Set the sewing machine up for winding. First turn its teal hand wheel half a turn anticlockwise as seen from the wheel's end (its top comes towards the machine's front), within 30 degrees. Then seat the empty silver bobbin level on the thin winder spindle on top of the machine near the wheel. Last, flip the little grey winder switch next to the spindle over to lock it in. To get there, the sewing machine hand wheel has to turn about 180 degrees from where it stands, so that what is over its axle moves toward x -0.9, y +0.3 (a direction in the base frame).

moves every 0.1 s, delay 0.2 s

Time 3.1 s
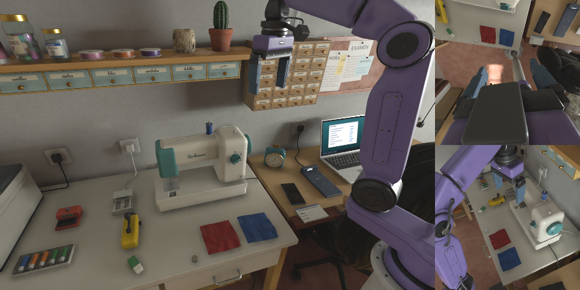C532 R533542392500600500582500558094e578509347

hold
R500503502498502501500
R501508506494506502500
R501512509490509503500
R501514511488510504500
R502516513487511504500
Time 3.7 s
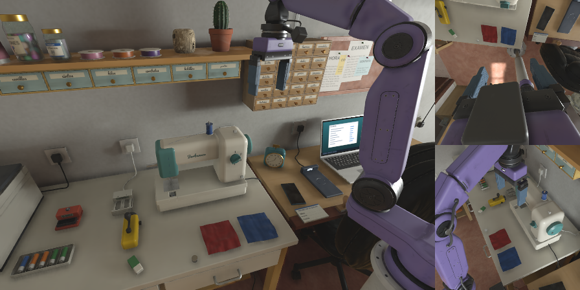C532 R533545394498600494585505553094e577509349

R502516513487512505500
R502516513487512505500
R503516514487512504500
R504516514487512504500
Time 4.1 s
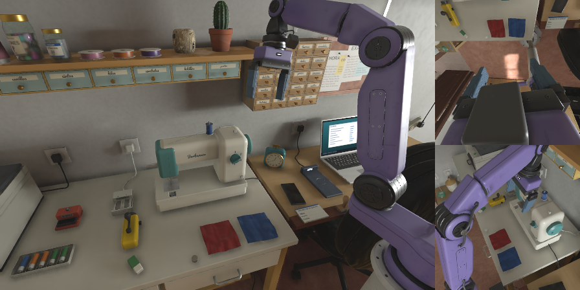C532 R534552399488596475592520534094e577511357

R505516515487512505500
R505516515487511505500
R506515515487511505500
R507515515487512505500
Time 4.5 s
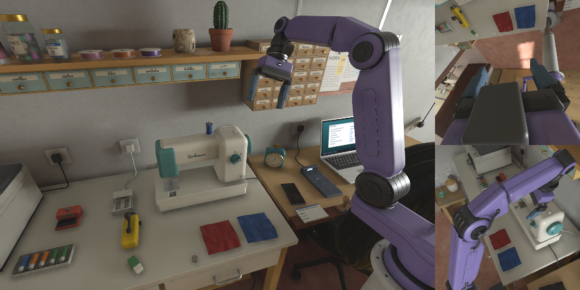C532 R536559406476588459594531512094e578514367

R508515516487512504500
R509516516487512504500
R510516516487512505500
R510516516487512505500
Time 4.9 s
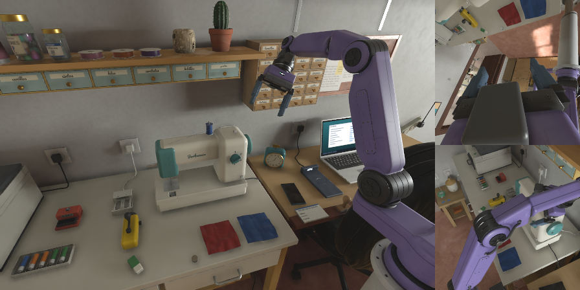C532 R539566412462576448592538488094e581519377

R510516516487512505500
R510517517487512505500
R510518517487511504500
R509520517487511504500
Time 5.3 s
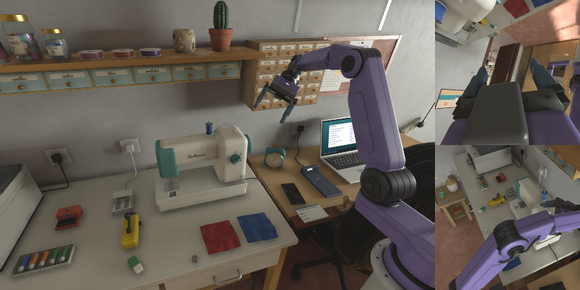C532 R543573420446561442584540463094e586524386

R508521517487512505500
R507522517487512505500
R505524517487512505500
R503525517487512505500
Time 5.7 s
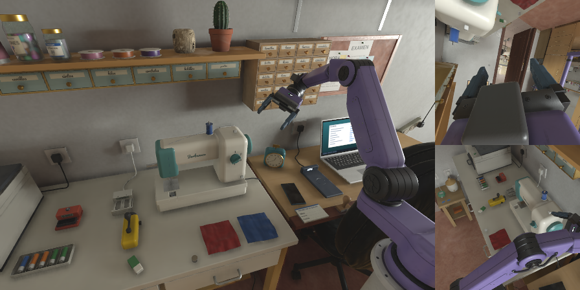C532 R547582427431545443572536441094e592532396

R501526517487512505500
R498528516487512504500
R496530516487512504500
R492530516487512505500
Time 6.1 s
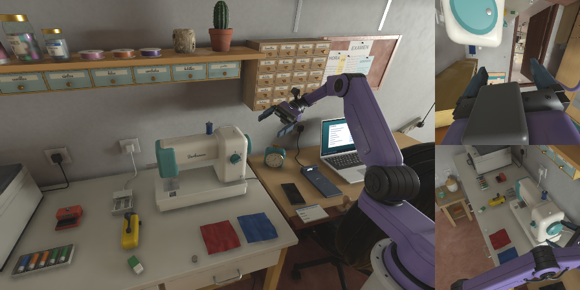C532 R548593435419527449558527423094e596543404

R490531516487512505500
R487532515487511505500
R484532514488511505500
R483527511489510504500
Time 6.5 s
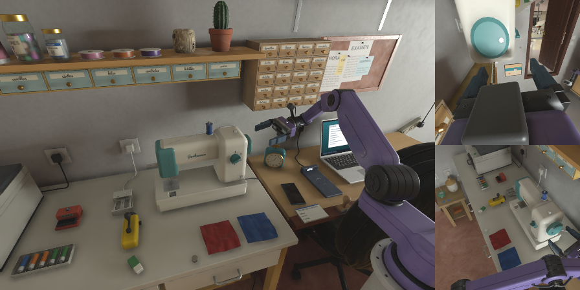C532 R545607442409511461541513410094e597556411

R485520508491508503500
R489512505495505502500
R495505502
hold
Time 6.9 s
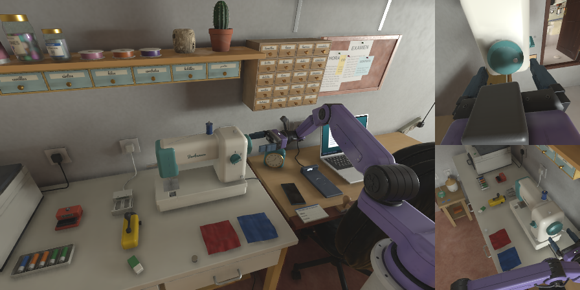C532 R538618446404500472528500404094e595569414

hold
R495501498
R489501497
R486501497
R485500496
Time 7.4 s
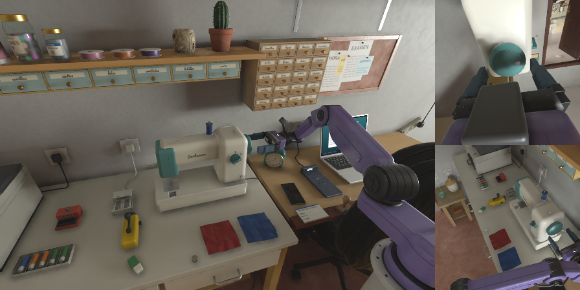C532 R536619446404500473527500404094e594571414

R486500496
R488500497
R492500497
R495500498
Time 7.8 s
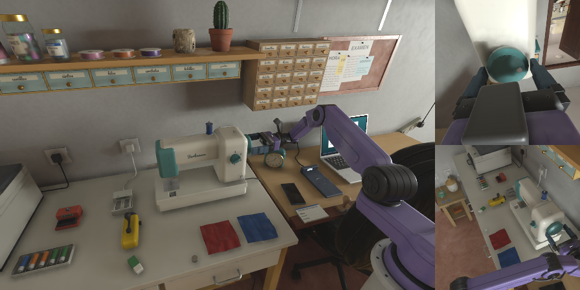C532 R530619445404500473527500404094e589570414

R498500500
R499500500
hold
hold
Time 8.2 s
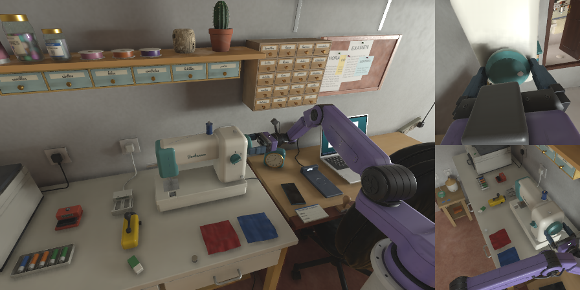C532 R527619444404500473527500404094e588570413

R500500500500500500460
R500500500500500500460
R500500500500500500460
hold
R500500500500500500460
R500500500500500500490
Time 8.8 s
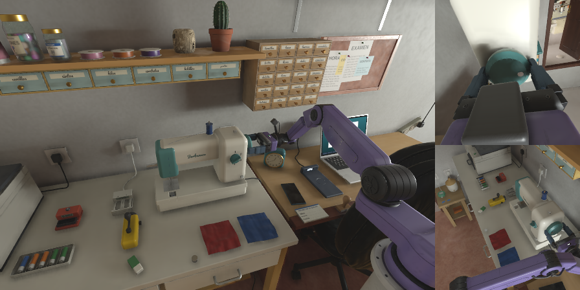C532 R527619444404500473527500404089e588570413

R500500500501500501490
R500500500509500503490
R500500500519500505500
R500500500531500509500
R500500500540500511500
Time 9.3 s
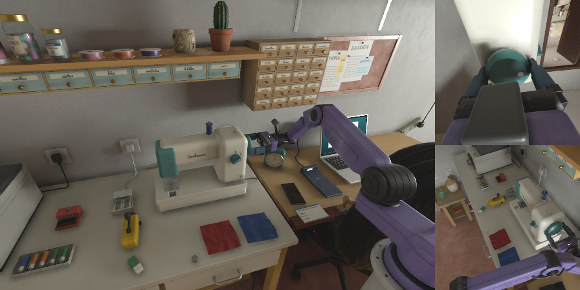C532 R527619444404500473527510404090e588570413

R500500500546500513500
R500500499551500514500
R501500499552500514500
R501500499552500514500
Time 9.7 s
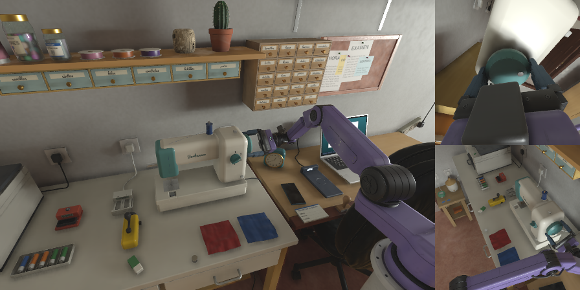C532 R527619444404500473519569430090e587570413

R501501499552500514500
R501501499553500514500
R501501498552500514500
R501502498552500514500
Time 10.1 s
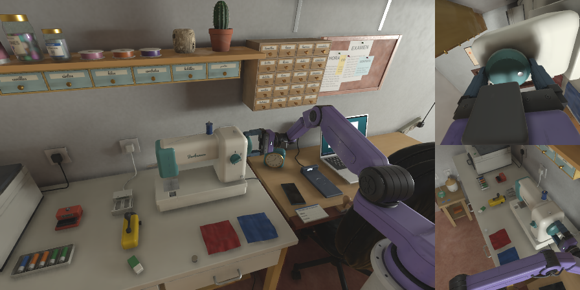C532 R527618444404499473499600502090e587570413

R501502499552500514500
R501502499552500514500
R501503499548500513500
R501503499542500511500
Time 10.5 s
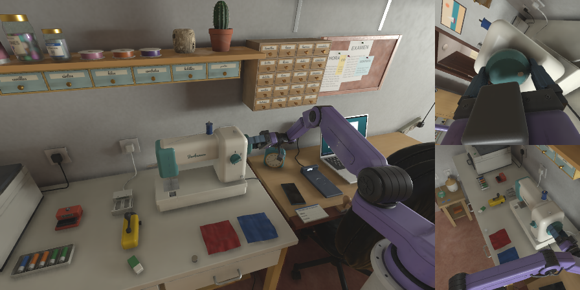C532 R527618444404499472479566572090e586571413

R500503499532500509500
R500503500523500506500
R500503500512500503500
hold
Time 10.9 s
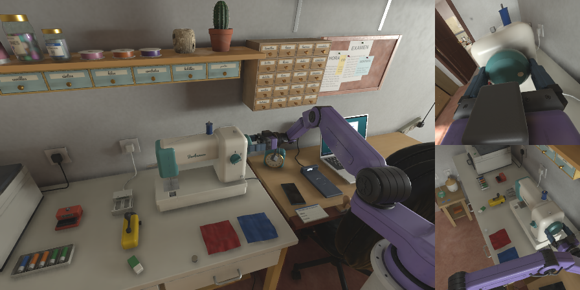C532 R527618444404500472472508596090e586571412

hold
R500500500500500500500
hold
hold
hold
R500500500500500500510
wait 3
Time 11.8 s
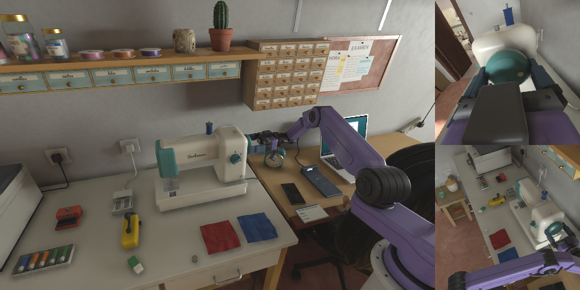C532 R527618444404500472472504596090e586571412

hold
hold
R514502504499501498500
R529505505499501496500
R536509496498501491500
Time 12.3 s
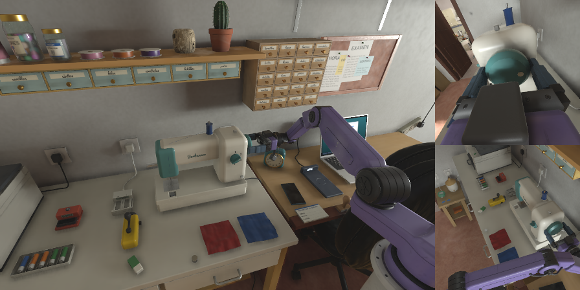C532 R528618444404500472472505596094e587571412

R533512482496500486500
R528513470496500483500
R519514461496500482500
R506512456496500482500
